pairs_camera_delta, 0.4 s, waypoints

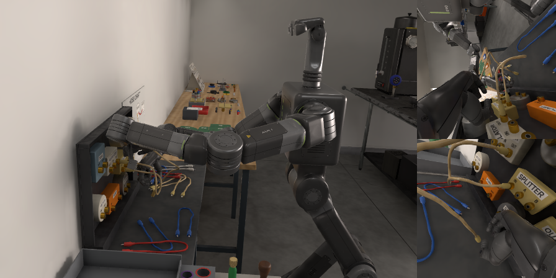R -221 182 1460, 10 99 12, -76 16 -63, 10, tips 17 29 106, 18 65 107, 6 43 75, -10 40 66, -21 39 60. L -252 51 1277, -49 38 79, -83 9 -55, 5, tips 18 -32 106, 18 -62 108, 7 -43 74, -10 -40 66, -22 -39 60. Base. Camera 1513, 4 -95 -29

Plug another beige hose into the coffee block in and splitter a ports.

R: position x=+13 y=+28 z=-9 rotation rx=+1.3 ry=-2.3 rz=+3.6 grip=+1 thumb thumb_x=+0 thumb_y=+0 thumb_z=+0 index index_x=+0 index_y=+0 index_z=+0 middle middle_x=+0 middle_y=+0 middle_z=+0 ring ring_x=+0 ring_y=+0 ring_z=+0 little little_x=+0 little_y=+0 little_z=+0 | L: position x=+0 y=+0 z=+0 grip=+1 thumb thumb_x=+0 thumb_y=+1 thumb_z=+0 index index_x=+0 index_y=+0 index_z=+0 middle middle_x=+0 middle_y=+0 middle_z=+0 ring ring_x=+0 ring_y=+0 ring_z=+0 little little_x=+0 little_y=+0 little_z=+0
